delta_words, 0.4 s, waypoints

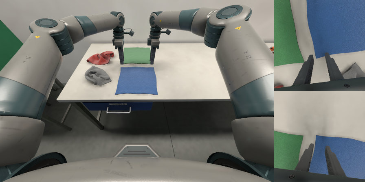R 115 420 619, 0 100 -9, 0 -9 -100, 35. L -114 421 619, 0 100 -9, 0 -9 -100, 35. Base. Head 0 52. Camera 1291, 0 79 61, 100 0 0

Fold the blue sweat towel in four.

R right 9 down 59 near 2 tipnear 1 L down 59 near 1 tipnear 1 B500500500
